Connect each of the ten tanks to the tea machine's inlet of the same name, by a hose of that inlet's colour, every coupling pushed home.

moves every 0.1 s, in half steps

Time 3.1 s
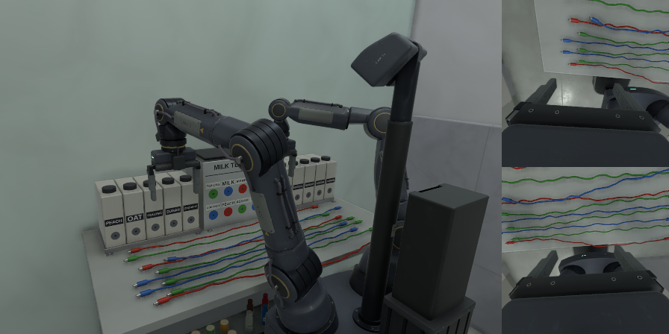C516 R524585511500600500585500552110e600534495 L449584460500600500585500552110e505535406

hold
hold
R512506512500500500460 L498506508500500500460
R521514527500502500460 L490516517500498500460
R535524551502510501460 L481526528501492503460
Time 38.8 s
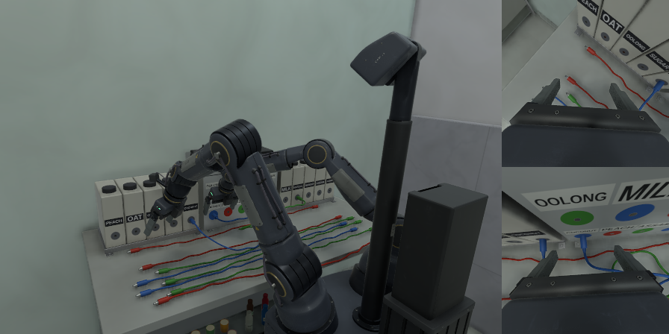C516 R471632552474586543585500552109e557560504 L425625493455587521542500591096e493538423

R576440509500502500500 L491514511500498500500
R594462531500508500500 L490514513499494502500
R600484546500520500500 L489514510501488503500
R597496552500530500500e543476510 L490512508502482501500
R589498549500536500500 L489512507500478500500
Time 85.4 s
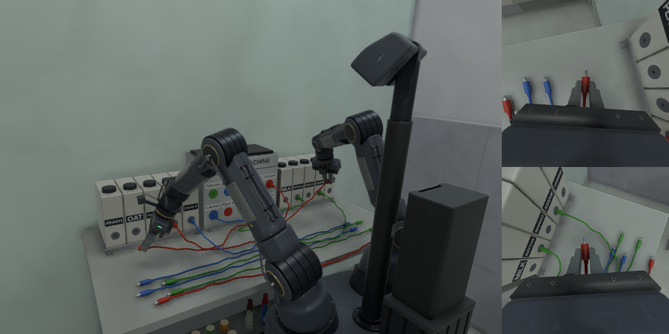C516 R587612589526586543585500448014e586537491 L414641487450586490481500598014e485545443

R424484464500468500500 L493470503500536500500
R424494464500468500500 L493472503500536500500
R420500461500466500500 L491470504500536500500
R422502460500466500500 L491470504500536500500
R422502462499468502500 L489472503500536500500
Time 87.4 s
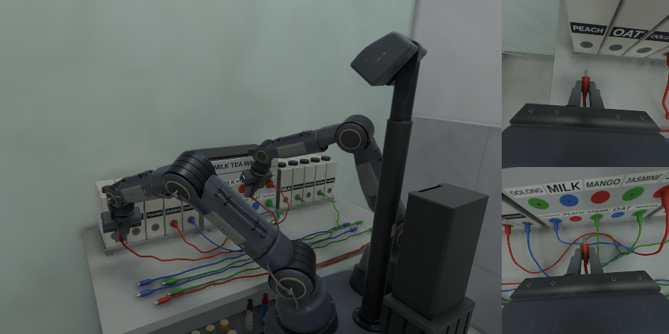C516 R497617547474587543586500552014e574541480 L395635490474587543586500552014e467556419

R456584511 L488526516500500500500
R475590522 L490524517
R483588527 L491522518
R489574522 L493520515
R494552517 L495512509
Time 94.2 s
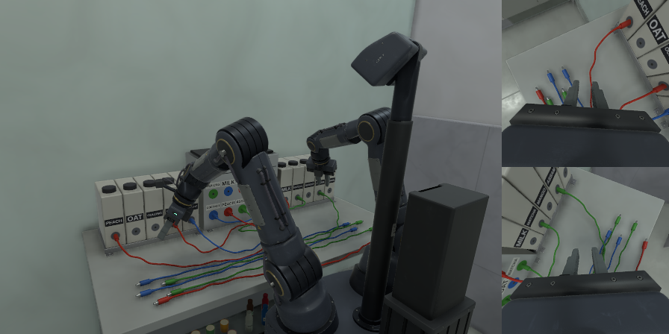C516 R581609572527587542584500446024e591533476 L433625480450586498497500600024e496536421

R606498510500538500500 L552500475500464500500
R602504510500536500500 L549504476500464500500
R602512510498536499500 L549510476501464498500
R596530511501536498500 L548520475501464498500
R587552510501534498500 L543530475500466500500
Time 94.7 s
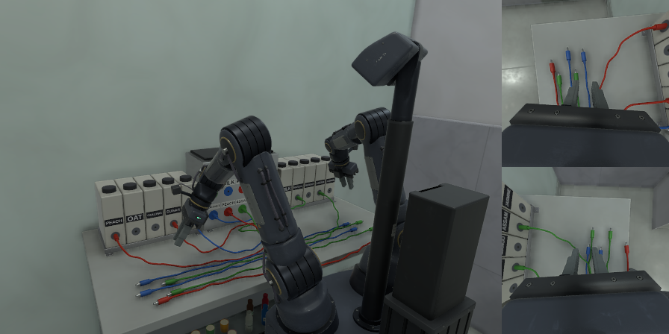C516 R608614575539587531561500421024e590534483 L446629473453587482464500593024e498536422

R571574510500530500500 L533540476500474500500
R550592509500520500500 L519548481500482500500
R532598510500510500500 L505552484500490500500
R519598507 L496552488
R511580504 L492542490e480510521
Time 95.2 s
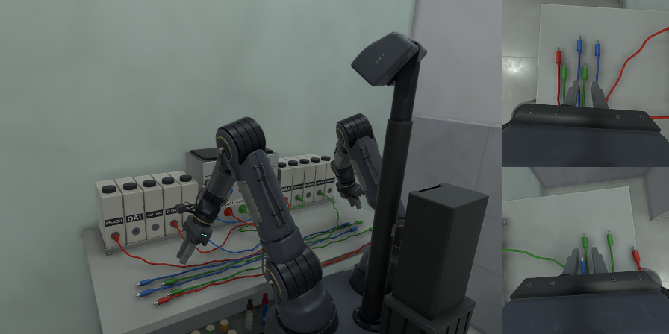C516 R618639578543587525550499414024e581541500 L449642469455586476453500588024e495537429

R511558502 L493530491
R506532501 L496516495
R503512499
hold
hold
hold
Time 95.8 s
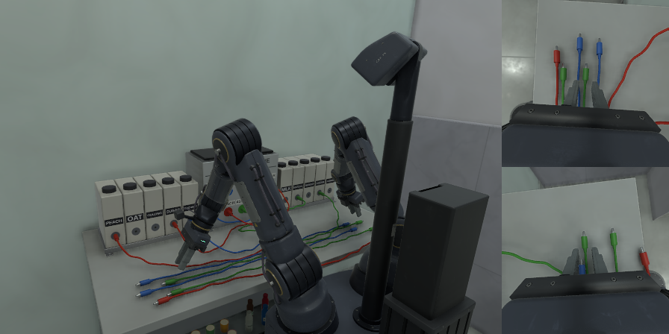C516 R619646578543587525551500414024e579544505 L448645469455586477454500589024e493538431

hold
hold
L500500500
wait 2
L501498498
hold
R504506500 L496504495
R509520505 L486514492500498500500
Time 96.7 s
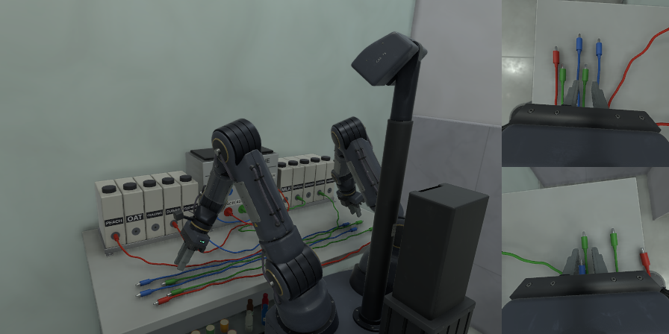C516 R620647578543587525551500414024e579544506 L447646468455586477454500589024e493539431

R514536511 L478528487
R521546515 L473538483
R522546511 L474538485501500498500
R516536508 L483530490
R510520503 L490516497
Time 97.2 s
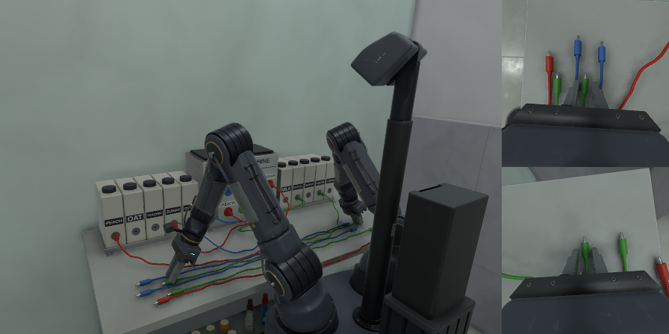C516 R624657582543587525551500414024e578550516 L440655465456587476453500588024e488542436

R504508500 L494506506
L497504510
L502512508
L507514504
hold
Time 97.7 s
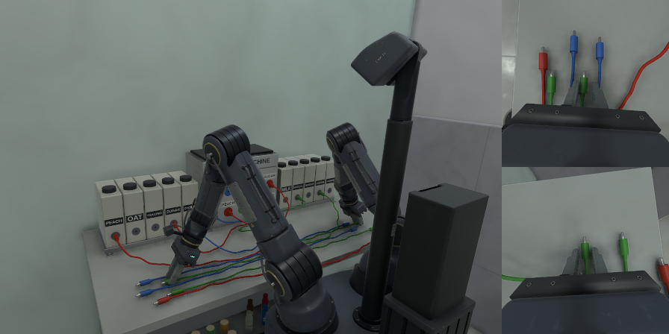C516 R624658582543587525551500414024e578551516 L440658467456587477453500588024e486543439

L503500499
hold
hold
R503500499500500500476 L503500499500500500476
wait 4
L500500500
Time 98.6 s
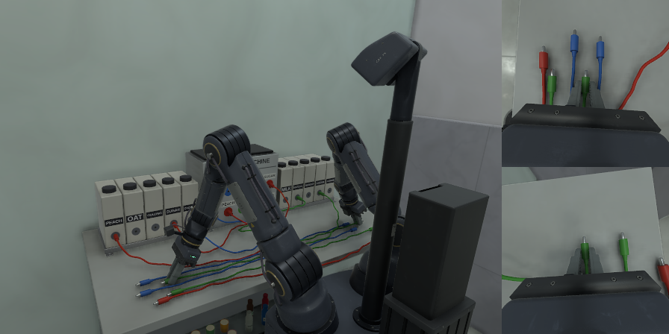C516 R624658582543587525551500414014e578551516 L440658467456587476453500588014e486543440

hold
hold
R501492498 L500496500
R497476498 L499490502
R490450497 L498480503
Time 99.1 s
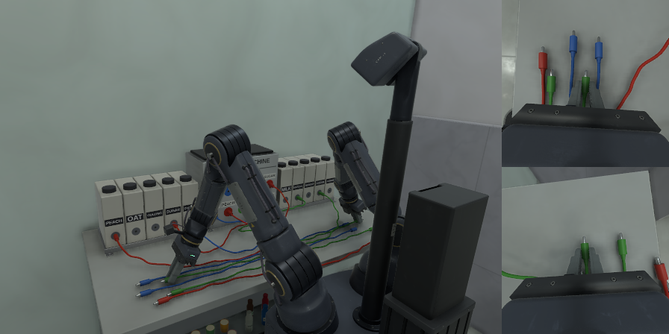C516 R624655581543587525551500414014e579550515 L440657468456587477453500588014e487543439

R483424494 L496472507
R479404492 L497464510
R478396494501496498500 L496462511500502500500
R478396494501490498500 L496460511499510502500
R474396493500480500500 L494460513499520502500
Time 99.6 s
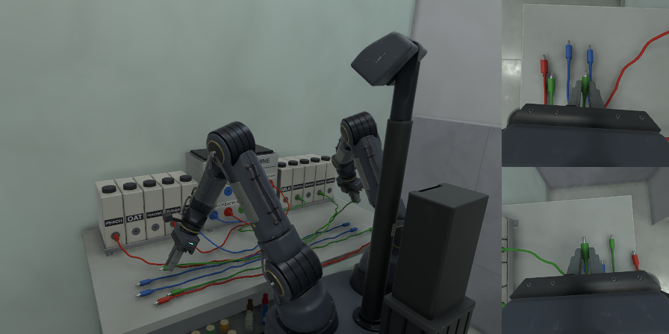C516 R617628580542586528556500417014e584539498 L439647471455587478457500590014e489541435

R466402491500472500500 L493462515502530501500
R453418488500466500500 L494464513502534501500
R438436483500464500500 L494466513500534500500
R425458478500464500500 L495468516500534500500
R415476474498462499500 L494468517500536500500
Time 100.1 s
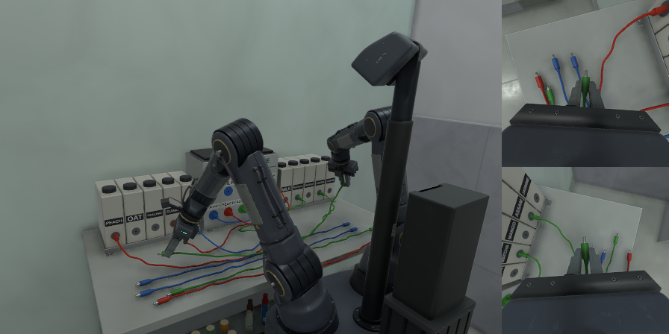C516 R601611576530586540579500439014e596532481 L437638475451587494488500599014e493538425

R412490472500462500500 L495468516500536500500
R410498471500462500500 L494468517500536500500
R413502471500464500500 L492470521500536500500
R408502470499462502500 L492472525500536500500
R409502469499462502500 L493476526502536501500
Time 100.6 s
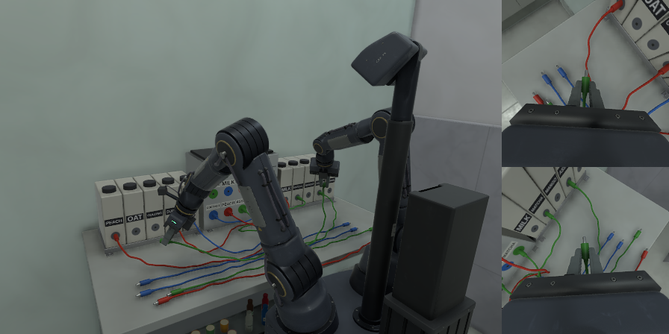C516 R576610568515586548596500471014e599531474 L435630481452587511522500598014e496536418

R409502469499462502500 L494478529501536503500
R409502469500464500500 L491482530499536502500
R411502470500464500500 L489486533500536500500
R411502470499464502500 L489492533500534500500
R409500469499462502500 L491496534500536500500
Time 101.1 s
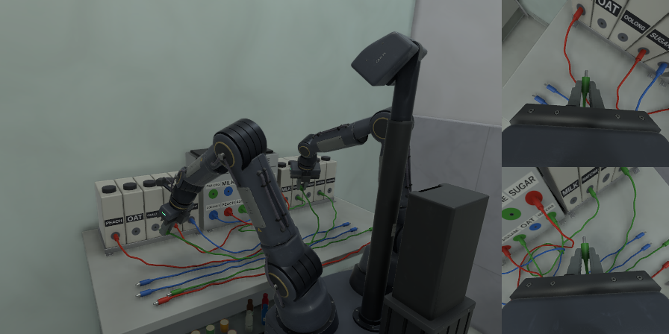C516 R551611560498587550600500505014e598531474 L432627490457587526553500585014e495537418

R411500470500464500500 L492502533500536500500
R412502468499464502500 L492504533500536500500
R412502468499462502500 L492506533500536500500
R410500467501464503500 L492510533500534500500
R405502464500464500500 L492512533502534501500
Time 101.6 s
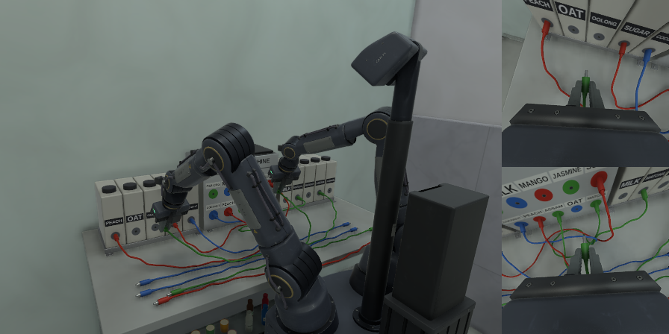C516 R525612551481587546592500539014e594532476 L429630499469587539577500563014e489540421

R402502464500470500500 L490514532501530503500
R401502463499478502500 L490518529499522502500
R397500461499486502500 L490522529500512500500
R397500461 L490524529500506500500
R401504466 L489524526
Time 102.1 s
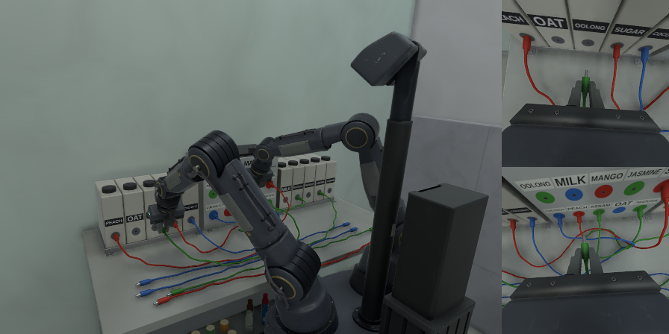C516 R497613541475587542585500552014e579538477 L425636508474587543586500552014e480545426

R399506470 L488526523
R403514486 L489526522
R416526512 L490526520
R439530528 L494522517
R466526533 L496514511
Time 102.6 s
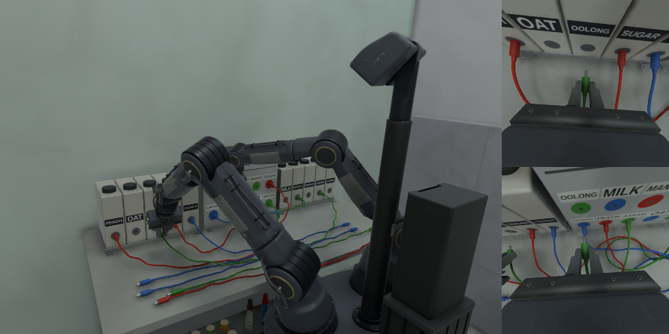C516 R475619542475587542586500552014e559551480 L422643513474587543586500552014e475550432

R486516524 L499506506
hold
hold
hold
hold
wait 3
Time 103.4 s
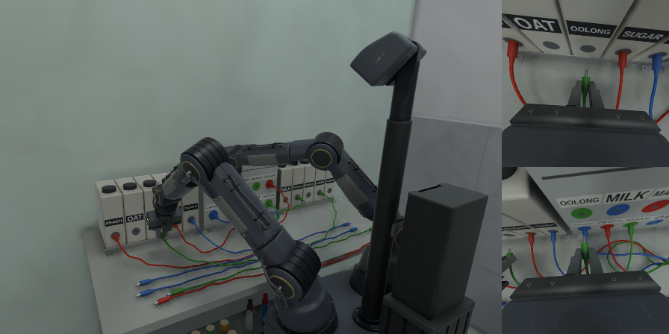C516 R474620544474587542585500552014e557554482 L422644514474587543586500552014e475551433

R496496511 L496498511
R487496525 L486498524
R481500535 L480500533
R480498537502500501500 L481500535
R483496532 L486498531
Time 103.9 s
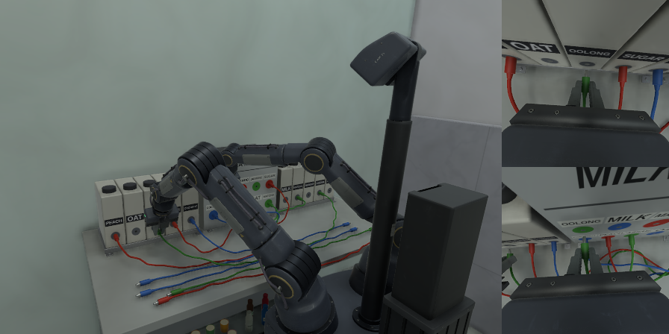C516 R469620552474587543585500552014e553558488 L417644521474587543586500552014e472554438

R488498523 L489496522
R491498518 L490496517
R491498518 L491498518
R491496523502500501500 L489496522
R487496529505500503500 L485496528505500503500
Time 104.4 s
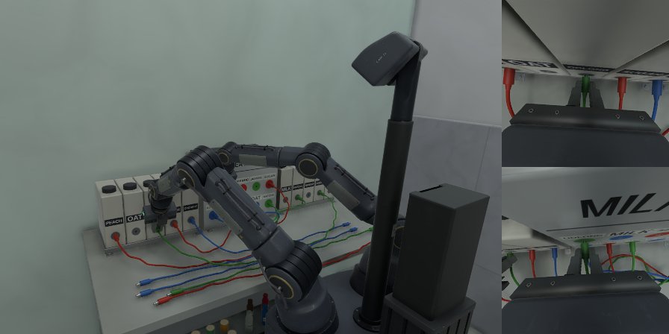C516 R466620556475587542585499552014e550564493 L415644525475587542586500551014e470558442

R485496533506500506500 L483496532
R479496539508500507500 L478496536509498505500
R482494534 L480494533
R483492532 L482492529508500507500
R489494522506500506500 L489494519506500506500
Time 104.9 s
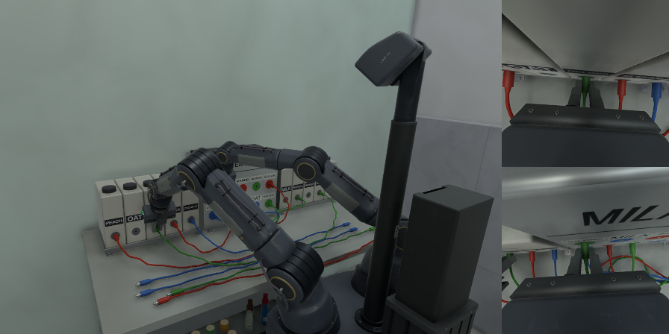C516 R466620557476587542586499552014e548567495 L414644526475587542586500552014e469560444

R497494510506500506500 L496496507504500505500
R503496502504500505500 L500496500502500504500
R507496497 L505498496e499496486
R507498497 L505498496e497500489
L504498498502500501500
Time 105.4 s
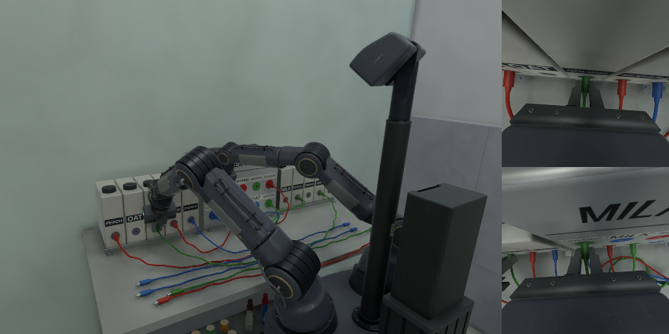C516 R466620557474586543586500552014e550563493 L414644526474587543586500552014e469558442

hold
hold
R505496499500500500510 L505498496500500500510
hold
R507496497
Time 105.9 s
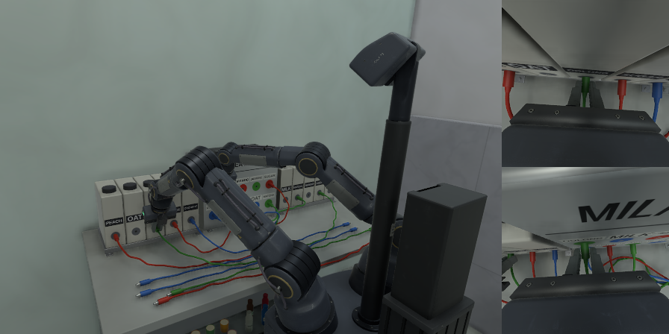C516 R466620557474586543585500552024e550563493 L414644525474587543586500552019e469558442

hold
hold
L502498501
R505492496 L503494499
R510478487 L505486496
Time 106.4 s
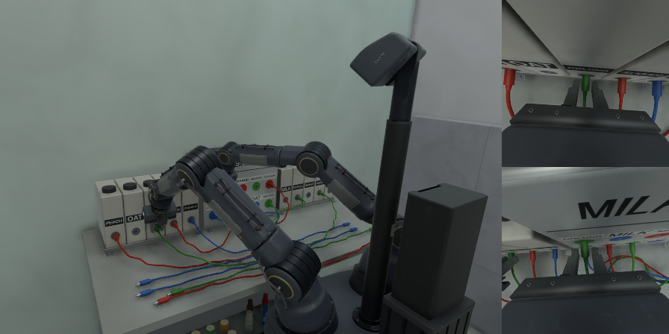C516 R467619556474586543585500552024e551563492 L415643525474587543586500552024e470558441

R525456478 L508474491
R545438471 L511464486
R570442477e553438466 L514458480
R594460491 L516456477
R609482505498506499500 L515456474500494500500
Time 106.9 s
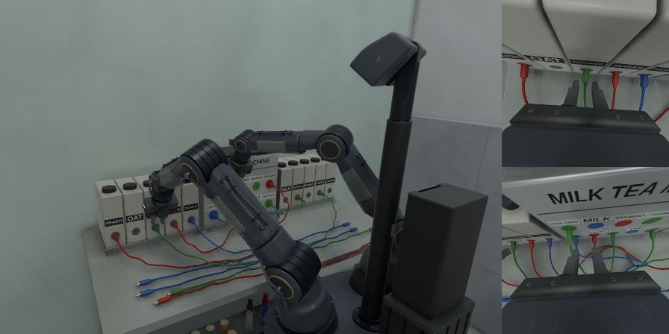C516 R484607551473586543586500552024e564548485 L417634520474586543585500552024e473552436

R613496514498516499500 L516460470500486500500
R612500519501526498500 L514466464500476500500
R604500518501532498500 L514474462500468500500
R599502518500536500500 L512480461500464500500
R597502517500538500500 L514484462500462500500
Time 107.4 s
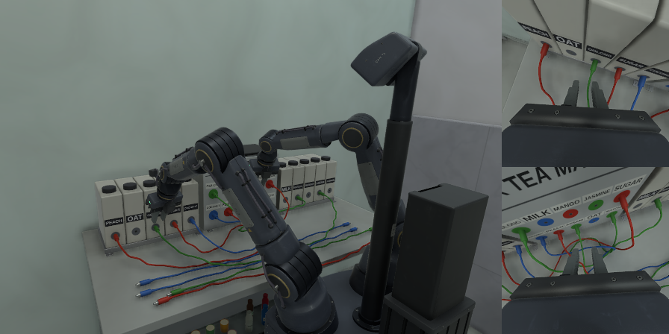C516 R512607556486586549596500527024e578538479 L421627510463587534568500573024e483544432

R597500517498540499500 L513488459500462500500
R594500515498538499500 L514494457500464500500
R596502516501538498500 L514496457500462500500
R594502515501538498500e510496480 L516496458500462500500
R594500515500538500500 L515498455500462500500
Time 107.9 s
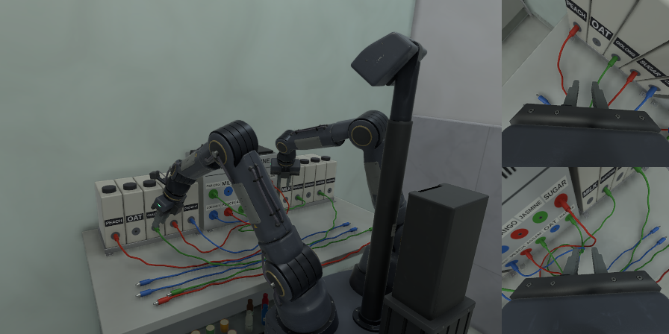C516 R537608561505587550600500491024e584536474 L424625499454586520539500592024e491539430

R595500513500538500500 L515498455500462500500
R595502513500538500500 L514498457500462500500
R595502513500538500500 L516500458498462499500
R594502515500538500500 L514502457500462500500
R595500513500538500500 L515502455500462500500
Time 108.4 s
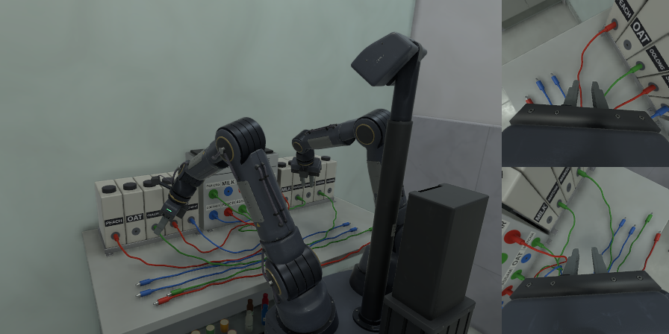C516 R563609565521587545590501456024e587535473 L427626487450586502504500600024e495537429

R593500512499538497500 L515504455500464500500
R593502512501538498500 L514508457500462500500
R593508512500538500500 L511514458500462500500
R592516511500538500500 L510518460500462500500
R584530511500538500500 L509522461500462500500
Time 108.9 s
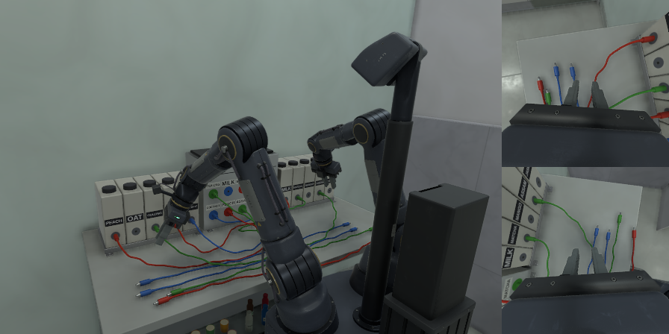C516 R587611568536587535569500428024e587535476 L430630476452587485469499595024e496537429

R580550511500538500500 L506526464500462500500
R567570510500534500500 L501534468500468500500
R546588509500526500500 L498540473500474500500
R534600509500518500500 L495544478500482500500
R524600507 L491542488
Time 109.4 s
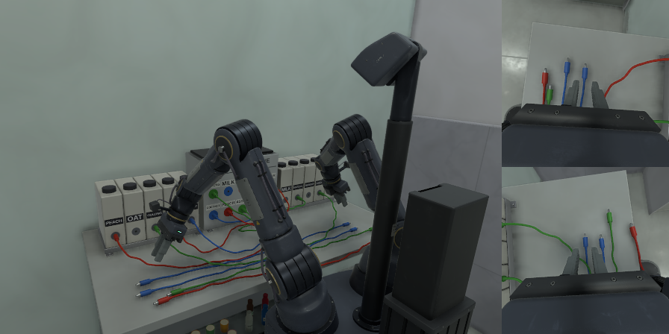C516 R601634571544587524549500413024e576541489 L429640469457587474447500585024e493539436

R516584505 L492536490
R510560503 L495526492
R506534501 L499514497
R503512499
hold
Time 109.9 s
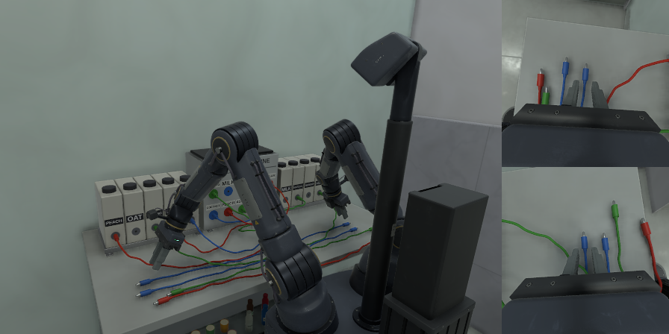C516 R603646572544587524549500413024e571546497 L428645468457586474447500585024e491541440

hold
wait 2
R500500500 L501498498
hold
R501498498
R501498498
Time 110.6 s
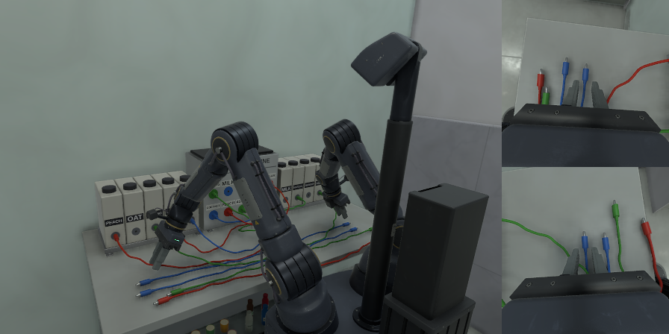C516 R603646572543587524549500413024e571546497 L428645468457587474447500585024e491541440

hold
R503502499 L501500498
R508514502 L494512494
R515528507 L486528492
R521542512 L479542488
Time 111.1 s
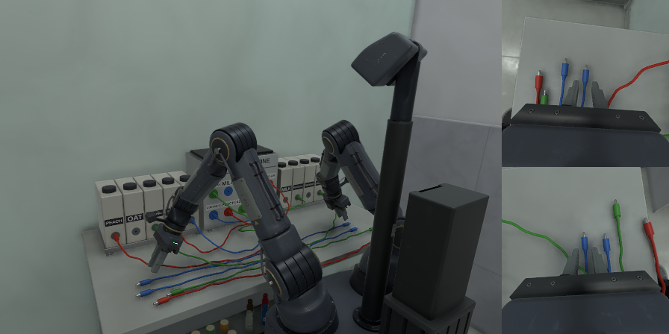C516 R604649573543587524549500413024e571547499 L427649467457587474447500585024e490542442

R522548513501500498500 L479548485500502500500
R520540510 L482540487
R516528505 L489528491500500500500e479516511
R508514502 L496512495
L499502497
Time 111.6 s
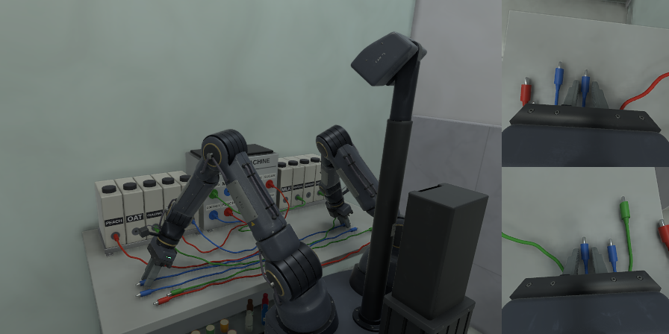C516 R608658575544586525549500413024e568552507 L422658464457587474447500585024e485546446

hold
hold
R503502499500500500476 L503500499500500500476
hold
hold
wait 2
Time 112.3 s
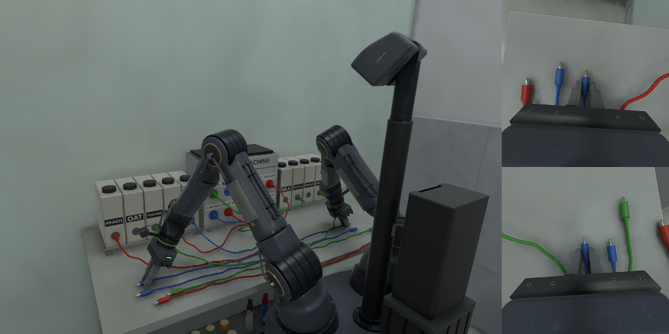C516 R608658575544586525549500413014e568552507 L422658464457587473447500585014e485547446

hold
R500492500 L501494503
R496476500 L500488504
R488450500 L500476504
R483422497 L499462506
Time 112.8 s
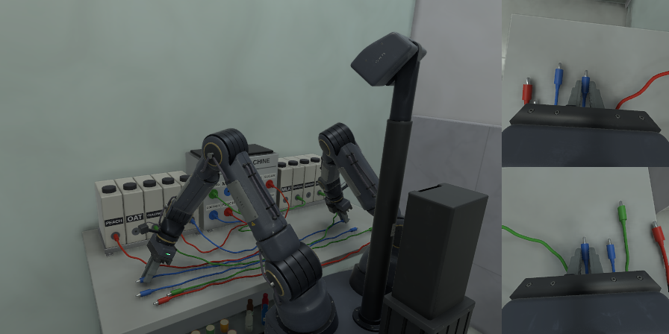C516 R606650575544586525549500413014e570549504 L422655465457587474447500585014e485546445

R480402498500494500500 L496454511500506500500
R477398500500484500500 L494452513500516500500
R478404501500474500500 L494454513500526500500
R480416502500466500500 L494460513500534500500
R480428502500462500500 L496466511500538500500
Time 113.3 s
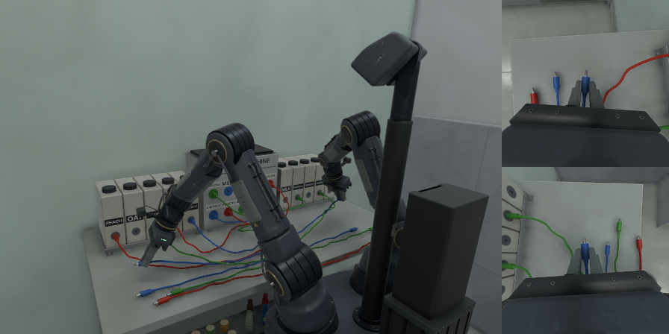C516 R600626576537586534567500426014e582538489 L420643469453587483467500594014e489541437

R475436499500462500500 L496470511500536500500
R464440497500462500500 L494470513502536501500
R455446496500462500500 L496468514502538501500
R446458493500462500500 L496468514500538500500
R438470491500462500500 L495468516499538502500
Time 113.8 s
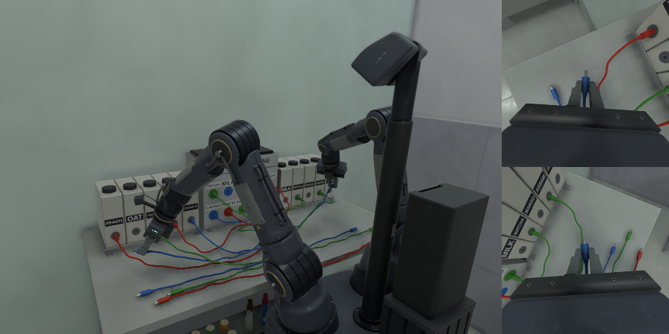C516 R588612575523586545589500454014e597532480 L419635473450587501501500600014e492539427

R435484489500464500500 L494470517499536502500
R428492487500462500500 L495472520500538500500
R431498486500462500500 L494474522500538500500
R428502487499462502500 L494476525500538500500
R428504484499462502500 L495480527500538500500
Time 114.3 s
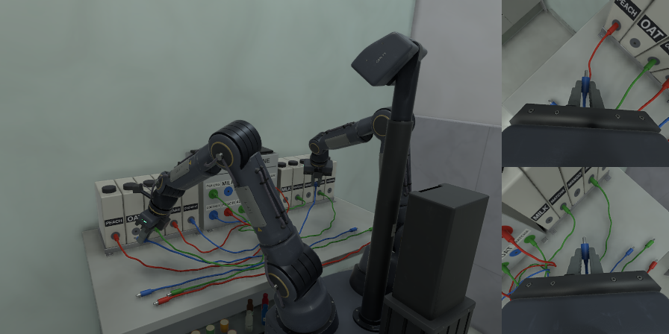C516 R568611571506587550599500488014e601531479 L417629479453587518536500593014e492538421

R429502485500464500500 L492484528500536500500
R432502485500464500500 L491490530500538500500
R429502485499462502500 L492498533500538500500
R430502484499462502500 L493504531500538500500
R429502483501462503500 L493506531500538500500
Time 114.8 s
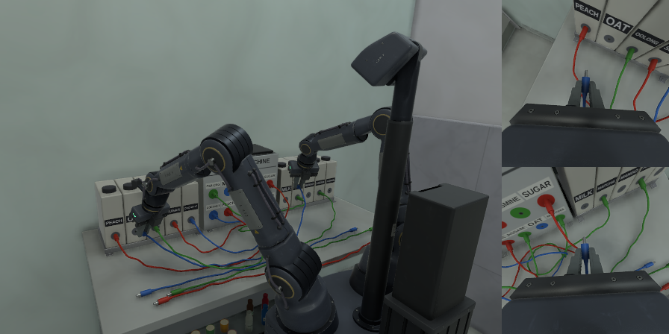C516 R549612567489587549597500522014e602531482 L414628488463587533566500576014e488540421

R429504483502462501500 L494510529502538501500
R426504483500462500500 L494512529502538501500
R422514486500466500500 L491516530499534502500
R415532491499474502500 L489524533499526502500
R424560503499484502500 L487532534500516500500
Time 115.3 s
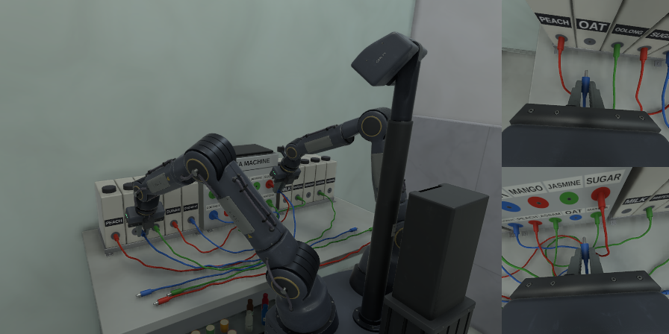C516 R527617564475587543587500550014e595533488 L411633496473587542585500553014e479546423

R446584516 L486534531500508500500
R467594524 L487534529
R481596528 L489532526
R489582526 L490528520
R493558519500500500500 L493520515
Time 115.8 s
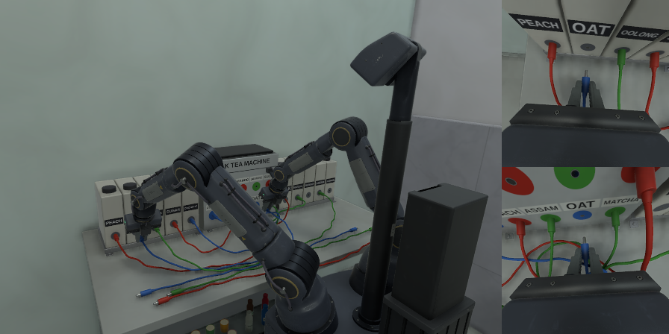C516 R518641571474587543586500551014e577543498 L407643503474587543586500552014e471553429

R497530510 L498510508
R501510503
hold
hold
hold
R503500499
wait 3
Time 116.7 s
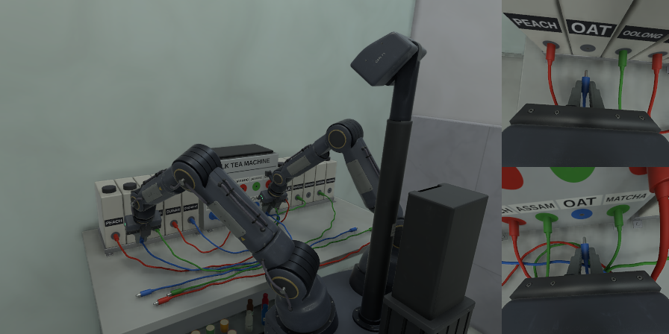C516 R518644571475587543586500551014e575545500 L407644504474587543586500552014e470554430

R496498511 L494498513
R487498525502500501500 L486498524
R481500535 L480500533
R480498537 L478498536
R483498532 L483498532
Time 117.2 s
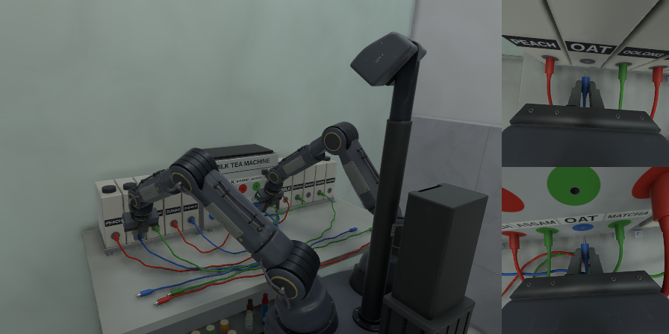C516 R514644578475587543586500551014e572548505 L402644511474587543586500552014e467558435

R488498523 L488498523
R491498518 L492496516
R491496518502498501500 L491496518
R491498523 L488496523503500502500
R485498528505500503500 L485496528
